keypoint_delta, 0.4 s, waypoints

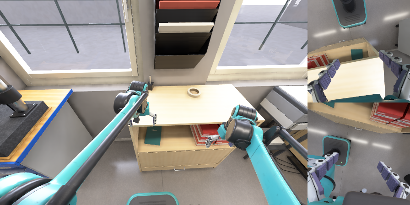R 349 603 299, 0 100 0, 100 0 5, 116. L -64 558 401, 0 100 0, -100 0 -5, 116. Camera 1046, 0 69 73, 100 0 0

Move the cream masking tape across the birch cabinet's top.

R500572500500501500500501500 L500573500500500501500500501
